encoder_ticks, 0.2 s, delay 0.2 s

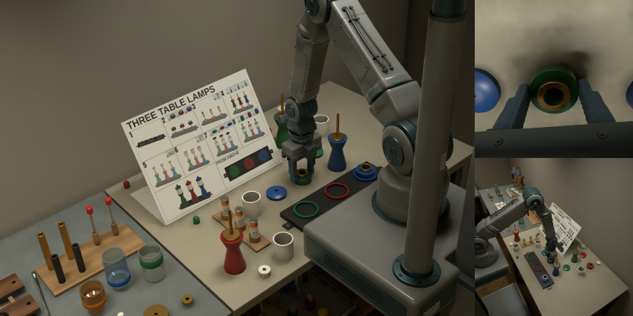R joints 13 52 2 115 -6 13 -5, 493 -81 804, 0 1 -100, 0 -100 -1, 55. Torso joints 607. Base. Camera -588 909 1899, 67 -47 -57, -62 -78 -7
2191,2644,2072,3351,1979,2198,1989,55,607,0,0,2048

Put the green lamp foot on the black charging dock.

2174,2580,2072,3414,1986,2198,2001,45,607,0,0,2048
